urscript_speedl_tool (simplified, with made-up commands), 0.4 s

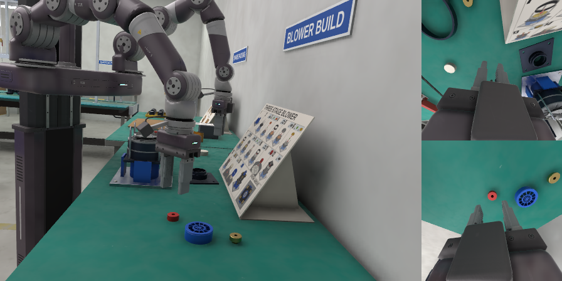R -60 241 702, -1 100 0, 79 0 -62, 45. L 49 188 1201, -1 100 -1, -32 -1 -95, 22. Base. Camera 326, 2 18 98, 100 -9 0

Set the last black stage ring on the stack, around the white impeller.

right: speedl(in_tool([0.001, 0.000, 0.000, 0.00, 0.00, 0.00]), a=5)
right: rq_move(132)
left: speedl(in_tool([0.106, -0.202, 0.062, 0.00, 0.00, 0.00]), a=5)
left: rq_move(194)
set_base([0.000, 0.000, 0.000])
